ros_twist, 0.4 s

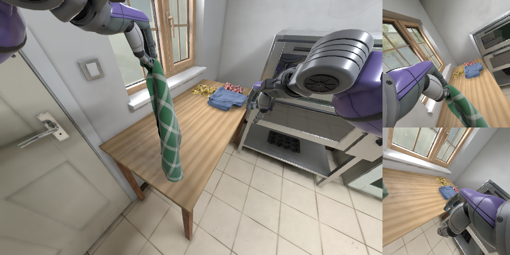R 499 -200 1145, 16 0 -99, 99 1 16, 46, tips 15 16 125, 21 78 126, 4 78 125, -13 78 122. L 496 100 1292, 37 -16 -91, -90 17 -40, 0, tips 14 -46 121, 17 -55 125, 3 -52 123, -12 -49 122. Base. Head 0 40. Camera 149 1 1374, 77 0 -64, 0 -100 0

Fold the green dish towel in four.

right_twist: {linear: {x: 0.000, y: 0.000, z: 0.000}, angular: {x: 0.00, y: 0.00, z: 0.00}}
right_gripper: {position: 0.046}
right_thumb: {thumb_x: 0.000, thumb_y: 0.000, thumb_z: 0.000}
right_index: {index_x: 0.000, index_y: 0.000, index_z: 0.000}
right_middle: {middle_x: 0.000, middle_y: 0.000, middle_z: 0.000}
right_ring: {ring_x: 0.000, ring_y: 0.000, ring_z: 0.000}
left_twist: {linear: {x: 0.000, y: 0.000, z: 0.000}, angular: {x: 0.00, y: 0.00, z: 0.00}}
left_gripper: {position: 0.000}
left_thumb: {thumb_x: 0.000, thumb_y: 0.000, thumb_z: 0.000}
left_index: {index_x: 0.000, index_y: 0.000, index_z: 0.000}
left_middle: {middle_x: 0.000, middle_y: 0.000, middle_z: 0.000}
left_ring: {ring_x: 0.000, ring_y: 0.000, ring_z: 0.000}
cmd_vel: {linear: {x: -0.001, y: -0.116}, angular: {z: 0.180}}
head: {pan: 0.00, tilt: 0.00}
